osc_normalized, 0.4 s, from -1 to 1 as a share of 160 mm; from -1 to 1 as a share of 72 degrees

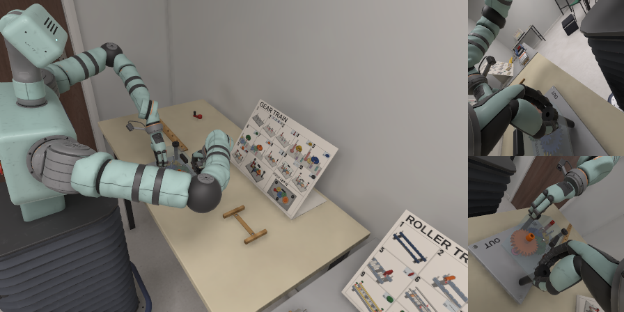R 479 -109 94, -1 0 -100, -5 100 0, 21, tips 13 23 104, 20 55 105, 6 58 105. L 374 10 97, 0 1 -100, -2 100 1, 21, tips 12 -24 104, 20 -58 105, 6 -58 105. Base. Camera 47 -869 807, 50 64 -59, 82 -57 7

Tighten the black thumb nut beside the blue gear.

[-0.001, -0.001, 0.000, 0.000, 0.000, 0.000, 0.85, 0.000, 0.000, 0.000, 0.000, 0.000, 0.000, 0.000, 0.000, 0.000, 0.000, -0.007, 0.001, -0.001, -0.001, -0.628, 0.84, 0.003, 0.018, 0.014, 0.002, -0.014, 0.009, -0.001, -0.012, 0.011, 0.000, 0.000, 0.000]
